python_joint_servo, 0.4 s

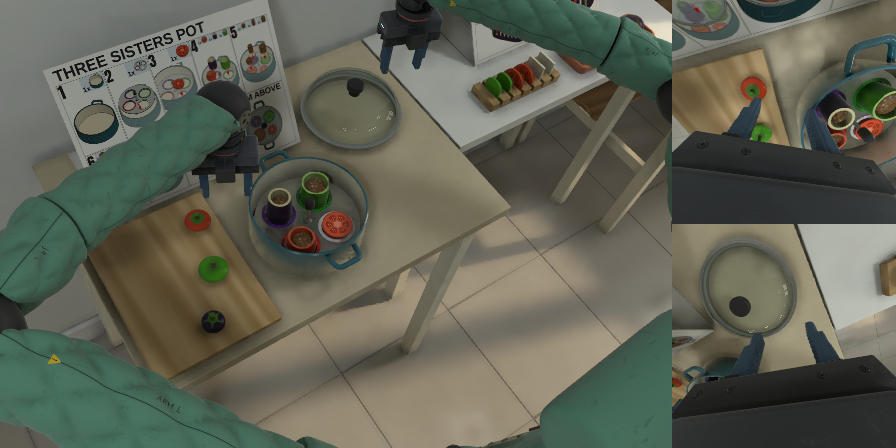R joints 106 25 -96 79 -77 93 -127, 894 -56 962, 0 0 -100, 2 -100 0, 58. L joints -47 126 48 112 110 -76 38, 708 330 903, 0 -1 -100, -17 -99 1, 61. Torso joints 459. Base. Camera -20 449 1917, 50 -24 -83, -28 -95 10
right.servo_j([1.842, 0.436, -1.673, 1.378, -1.339, 1.627, -2.222])
right.gripper.move(0.058)
left.servo_j([-0.824, 2.201, 0.836, 1.961, 1.919, -1.326, 0.655])
left.gripper.move(0.061)
torso.move(0.459)
base.move(0.000, 0.000, 0.000)

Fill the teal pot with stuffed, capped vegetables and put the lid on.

right.servo_j([1.841, 0.437, -1.673, 1.377, -1.339, 1.627, -2.223])
left.servo_j([-0.825, 2.124, 0.797, 1.945, 1.869, -1.337, 0.581])
